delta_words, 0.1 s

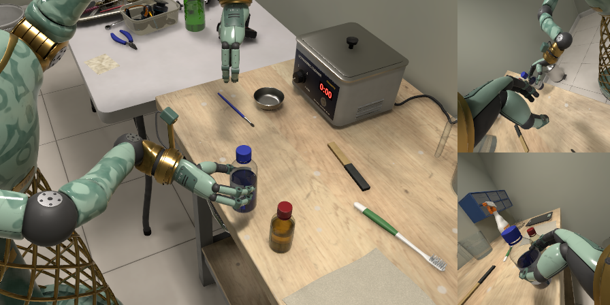R 24 588 541, 87 34 35, 37 0 -93, 39, tips 10 12 104, 17 63 105, 4 65 105. L 2 486 733, 0 100 0, -5 0 100, 38, tips 13 -14 104, 21 -64 105, 5 -64 105. Camera 675, 0 69 72, 100 0 0

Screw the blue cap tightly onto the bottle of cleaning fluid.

R right 7 down 10 near 23 cw 6 close 15t506535489i500479494m500487497 L near 1 tipaway 0t500500500i500500500m501500500
